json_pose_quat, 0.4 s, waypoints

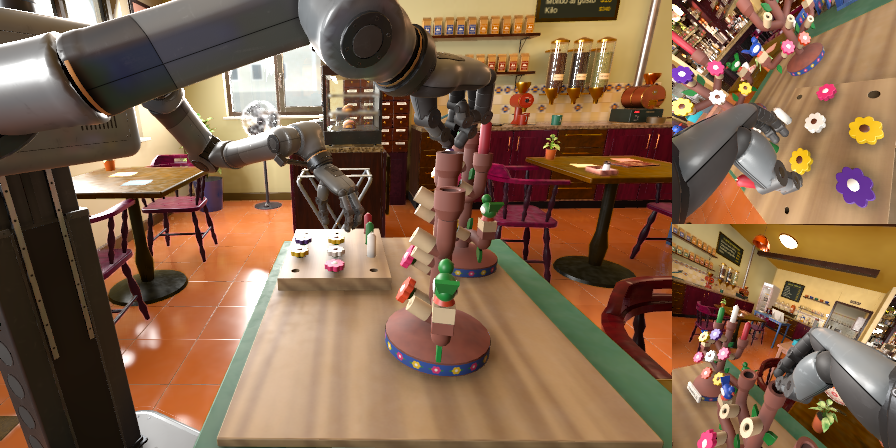R 752 96 324, 6 55 -83, 62 63 46, 0, tips 16 40 122, 24 52 125, 6 50 124, -13 41 61. L 469 353 96, 3 2 -100, -96 26 -2, 59, tips 16 -9 123, 27 -84 125, 6 -84 124, -13 -40 67. Base. Camera 824 -410 369, -41 86 -31, 91 42 -2
{"right": {"position": [0.752, 0.096, 0.324], "rotation": [0.070, -0.324, -0.901, -0.281], "gripper": 0.000, "thumb": [0.016, 0.040, 0.122], "index": [0.024, 0.052, 0.125], "middle": [0.006, 0.050, 0.124], "ring": [-0.013, 0.041, 0.061]}, "left": {"position": [0.469, 0.353, 0.096], "rotation": [0.017, -0.608, 0.794, -0.001], "gripper": 0.059, "thumb": [0.016, -0.009, 0.123], "index": [0.027, -0.084, 0.125], "middle": [0.006, -0.084, 0.124], "ring": [-0.013, -0.040, 0.067]}, "base": [0.000, 0.000, 0.000]}

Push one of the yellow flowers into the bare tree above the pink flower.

{"right": {"rotation": [0.068, -0.322, -0.902, -0.279], "thumb": [0.016, 0.041, 0.122], "index": [0.024, 0.050, 0.124], "middle": [0.006, 0.049, 0.124], "ring": [-0.014, 0.041, 0.060]}, "left": {"position": [0.468, 0.354, 0.088], "rotation": [0.015, -0.608, 0.794, 0.000], "thumb": [0.017, -0.009, 0.123], "ring": [-0.013, -0.040, 0.066]}}
